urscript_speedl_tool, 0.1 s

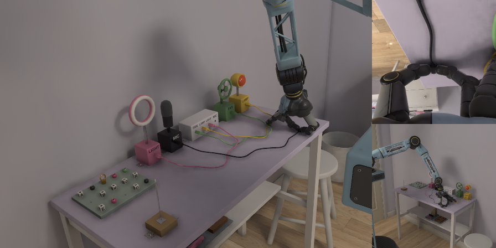R 388 619 1256, 24 93 27, -64 -6 77, 9, tips 0 -19 157, 30 126 156, 0 13 161, -30 125 157. Camera 625, -3 40 91, 100 9 0

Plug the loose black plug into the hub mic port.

speedl(in_tool([0.000, 0.000, 0.000, 0.00, 0.00, 0.00]), a=5)
rq_move(255)
set_thumb([0.000, 0.083, -0.060])
set_index([0.000, 0.000, 0.000])
set_middle([0.000, -0.115, -0.100])
set_ring([0.000, -0.011, 0.011])
